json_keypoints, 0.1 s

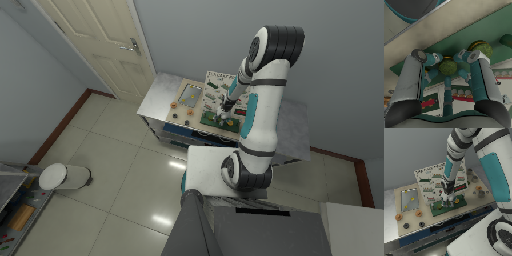R 462 0 64, 0 0 -100, 100 -7 0, 48, tips 0 -32 147, 30 -9 147, 19 26 147, -19 26 147, -30 -10 146. Base. Camera 2 190 919, 40 2 -92, 6 -100 0
{"arm": {"points": [462.7, 0.3, 184.2, 428.5, 2.3, 64.3, 496.4, -2.4, 64.2], "thumb": [0.0, -31.6, 146.6], "index": [30.1, -9.3, 146.8], "middle": [18.9, 26.2, 146.7], "ring": [-19.1, 25.9, 146.5], "little": [-30.1, -9.9, 146.4]}, "base": [0.0, 0.0, 0.000]}

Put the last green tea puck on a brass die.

{"arm": {"points": [464.1, -9.8, 219.5, 433.6, -9.2, 99.6, 494.1, -11.5, 99.4], "thumb": [0.0, -26.5, 146.6], "index": [23.4, -7.8, 146.8], "middle": [15.8, 22.0, 146.7], "ring": [-15.5, 21.8, 146.6], "little": [-26.0, -8.3, 146.4]}, "base": [-0.1, -0.1, 0.000]}
